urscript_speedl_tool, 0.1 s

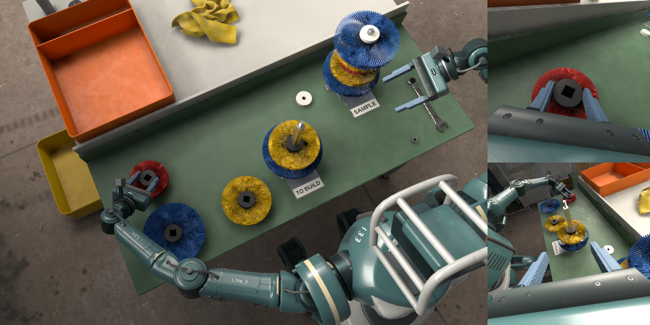R 402 932 479, -79 57 -21, -27 -1 96, 80. L -322 1228 323, 28 58 76, 94 -1 -35, 54. Base. Camera 1279, 0 96 29, 100 0 0

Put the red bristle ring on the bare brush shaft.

speedl(in_tool([0.000, 0.000, 0.000, 0.00, 0.00, 0.00]), a=5) # right
rq_move(69) # right
speedl(in_tool([0.069, 0.019, -0.040, 0.00, 0.00, 0.00]), a=5) # left
rq_move(153) # left
set_base([0.000, 0.000, 0.00])
